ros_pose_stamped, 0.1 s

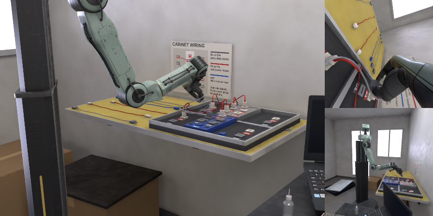R 577 391 103, 52 37 -77, -49 87 9, 9, tips 19 35 149, 21 74 150, 9 54 76, -14 51 68. Base. Camera 111 -1481 531, 15 96 -24, 99 -16 -2
pose: {position: {x: 0.5773, y: 0.3905, z: 0.1033}, orientation: {x: -0.223, y: 0.914, z: 0.124, w: 0.315}}
gripper: {position: 0.0094}
thumb: {thumb_x: 0.0189, thumb_y: 0.0354, thumb_z: 0.1486}
index: {index_x: 0.0214, index_y: 0.0736, index_z: 0.1501}
middle: {middle_x: 0.0086, middle_y: 0.0542, middle_z: 0.0759}
ring: {ring_x: -0.0140, ring_y: 0.0513, ring_z: 0.0677}
base: {forward: 0.0000, left: 0.0000, turn_left: 0.000}

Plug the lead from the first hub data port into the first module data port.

pose: {position: {x: 0.5933, y: 0.3897, z: 0.0951}, orientation: {x: -0.281, y: 0.885, z: 0.116, w: 0.352}}
gripper: {position: 0.0000}
thumb: {thumb_x: 0.0199, thumb_y: 0.0446, thumb_z: 0.1467}
index: {index_x: 0.0225, index_y: 0.0656, index_z: 0.1481}
middle: {middle_x: 0.0085, middle_y: 0.0537, middle_z: 0.0763}
ring: {ring_x: -0.0140, ring_y: 0.0517, ring_z: 0.0672}
base: {forward: -0.0001, left: 0.0000, turn_left: 0.000}
